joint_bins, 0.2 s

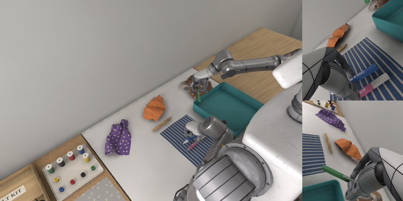R joints 32 67 -47 121 61 -50 11, 577 -263 934, 0 0 -100, 69 72 0, 0, tips 18 40 122, 19 62 124, 7 48 69, -11 46 62. L joints 13 2 -66 109 -22 -98 65, 422 -74 829, 0 0 -100, -100 0 0, 4, tips 17 -37 123, 19 -65 124, 7 -48 70, -11 -46 62. Torso joints 791. Base. Camera -16 487 1783, 58 -41 -70, -62 -79 -5

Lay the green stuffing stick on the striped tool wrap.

128 128 128 128 128 128 128 0 128 128 128 128 128 128 128 128 128 128 128 128 128 128 129 126 129 129 129 0 128 128 128 128 128 128 128 128 128 128 128 128 128 128 128 128
